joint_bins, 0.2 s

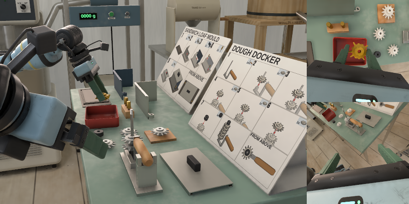R joints 102 35 -33 120 -89 88 10, 466 -84 235, 26 71 -65, 92 -38 -5, 110. L joints -8 77 61 116 -96 86 13, 432 531 103, 46 -2 -89, -3 -100 1, 48. Torso joints 342. Camera 589 -499 434, 1 94 -33, 100 -1 -1

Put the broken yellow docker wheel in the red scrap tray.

128 128 128 128 128 128 128 255 125 116 124 128 115 124 132 90 128
